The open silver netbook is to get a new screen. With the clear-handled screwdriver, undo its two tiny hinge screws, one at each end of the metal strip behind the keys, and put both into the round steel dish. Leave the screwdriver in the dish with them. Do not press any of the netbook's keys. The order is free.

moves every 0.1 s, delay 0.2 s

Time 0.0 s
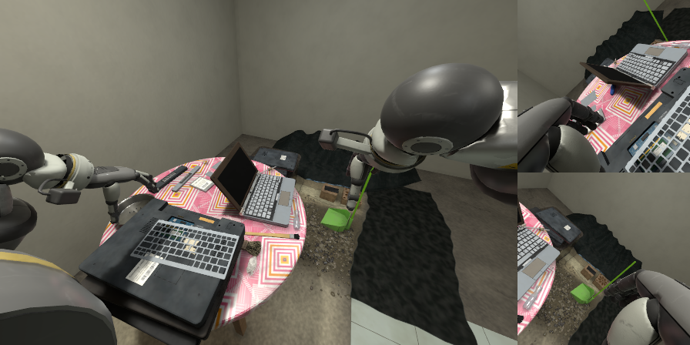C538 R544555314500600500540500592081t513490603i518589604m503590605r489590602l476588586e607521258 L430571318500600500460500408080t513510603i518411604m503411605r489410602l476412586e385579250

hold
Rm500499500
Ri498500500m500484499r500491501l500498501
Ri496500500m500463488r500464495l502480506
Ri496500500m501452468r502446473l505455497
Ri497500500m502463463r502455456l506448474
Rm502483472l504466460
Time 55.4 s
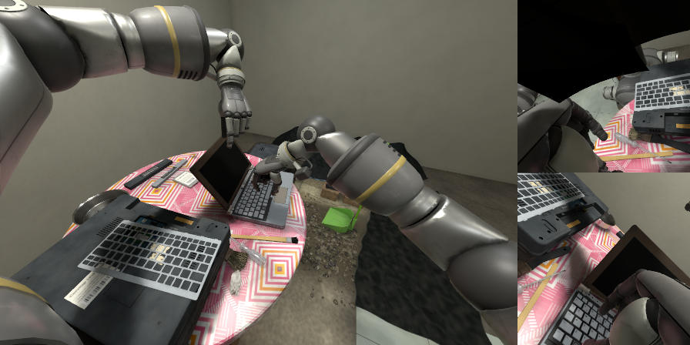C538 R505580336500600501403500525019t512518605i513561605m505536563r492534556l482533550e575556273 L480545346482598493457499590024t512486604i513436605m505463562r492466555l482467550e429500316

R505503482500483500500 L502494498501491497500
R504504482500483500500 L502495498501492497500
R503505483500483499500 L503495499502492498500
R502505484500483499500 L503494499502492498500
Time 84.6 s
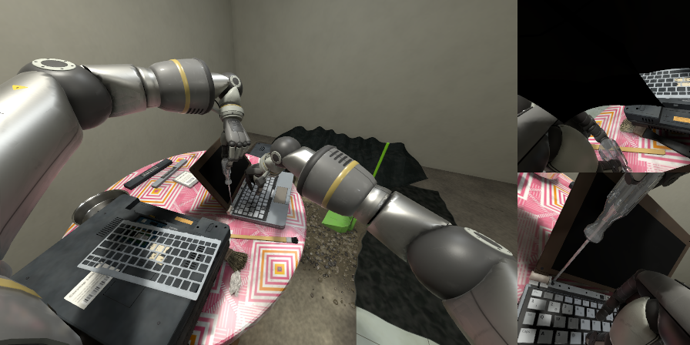C538 R496594353500600500429500570007t513525605i513553606m506537562r492534555l482533550e563555278 L478564347474595481448503585007t514475604i514449605m505462552r491464547l482465543e429515320

hold
hold
L500499500500500499500
L500498500500500498500
hold
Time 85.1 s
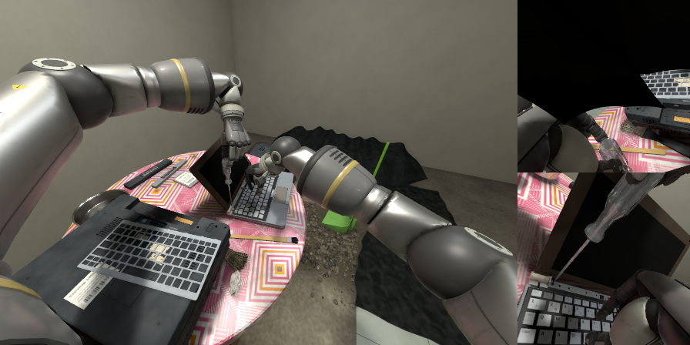C538 R496594353500600500429500570007t513525605i513553606m506537562r492534555l482533550e563555278 L478564347475595481448503585007t514475604i514449605m505462552r491464547l482465543e429515320

hold
L500500500
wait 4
L500501500
hold
L500502500
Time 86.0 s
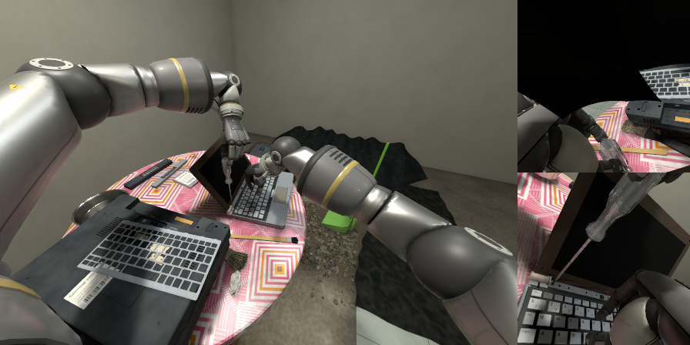C538 R496594353500600500429500570007t513525605i513553606m506537562r492534555l482533550e563555278 L478564347476595481448504585007t514475604i514449605m505462552r491464547l482465543e428515320

hold
hold
hold
hold
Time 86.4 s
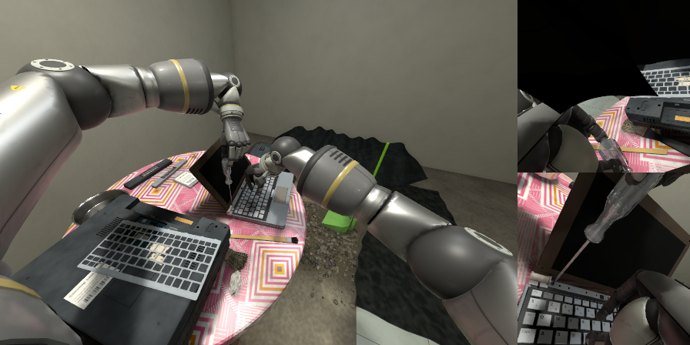C538 R496594353500600500429500570007t513525605i513553606m506537562r492534555l482533550e563555278 L478564347476595481448504585007t514475604i514449605m505462552r491464547l482465543e428515320

L500501500
hold
L500501500
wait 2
L500501500
L500503499499500502500
L500503500498496502500
L500503501499490501500
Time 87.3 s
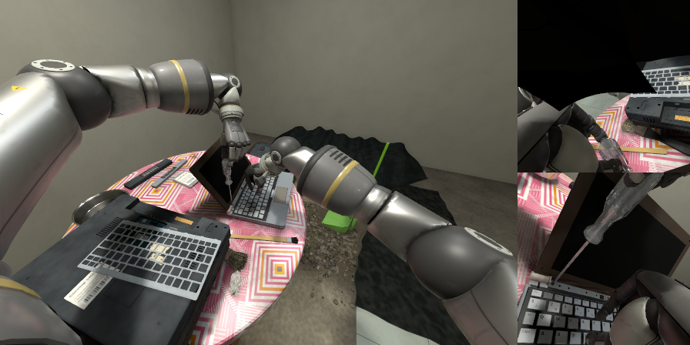C538 R496594353500600500429500570007t513525605i513553606m506537562r492534555l482533550e563555278 L478565347476595481448504585007t514475604i514449605m505462552r491464547l482465543e429516320

L499503501500485500500
R500500500 L499503500500484500500
L499503501500484500500
L499504501500483500500
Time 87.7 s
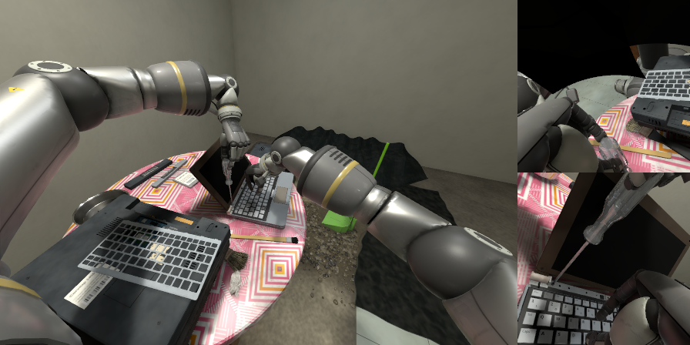C538 R496594354500600500429500570007t513525605i513553606m506537562r492534555l482533550e563555279 L478565347478595476435504576007t514475604i514449605m505462552r491464547l482465543e425516319

L498504501500483500500
L498503500499484500500
L499504500499487500500
hold
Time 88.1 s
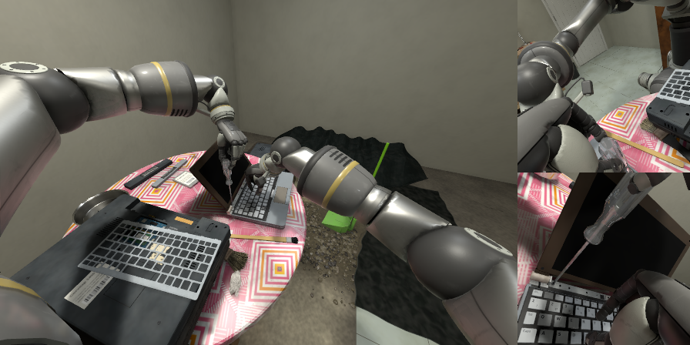C538 R496594353500600500429500570007t513525605i513553606m506537562r492534555l482533550e563555279 L478565348484595472419504558007t514475604i514449605m505462552r491464547l482465543e419516316

L499503501500498500500
hold
hold
L499504500
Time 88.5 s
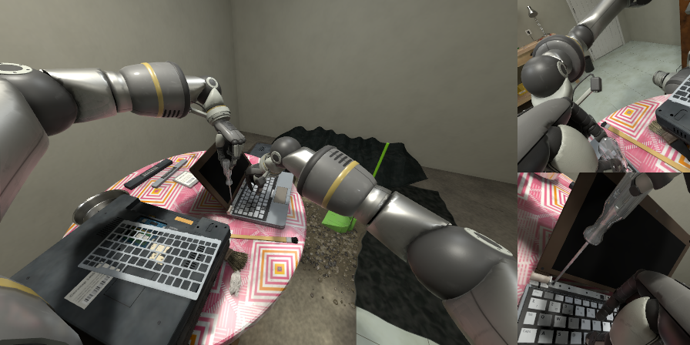C538 R496594353500600500429500570007t513525605i513553606m506537562r492534555l482533550e563555279 L478565348487595470414504551007t513475604i514448605m505462552r491464547l482465543e417516316

L498504500
L498504501500496501500
L498504501500489501500
L498504501500485500500
L498504501500483500500
